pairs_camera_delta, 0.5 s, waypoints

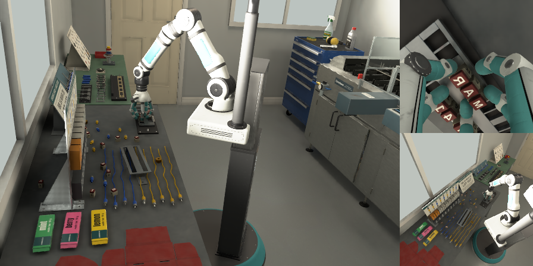R -326 -94 2124, -6 93 36, -25 -37 90, 48, tips 0 -32 147, 30 -10 146, 19 25 147, -19 26 147, -30 -10 146. Base. Camera 883, 8 -90 -42

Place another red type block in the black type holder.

position x=+1 y=+1 z=-2 grip=+16 thumb thumb_x=+0 thumb_y=-7 thumb_z=+0 index index_x=+7 index_y=-2 index_z=+0 middle middle_x=+4 middle_y=+9 middle_z=-1 ring ring_x=-4 ring_y=+7 ring_z=+0 little little_x=-7 little_y=-2 little_z=+0 | base forward=+0 left=+0 turn_left=+0.0
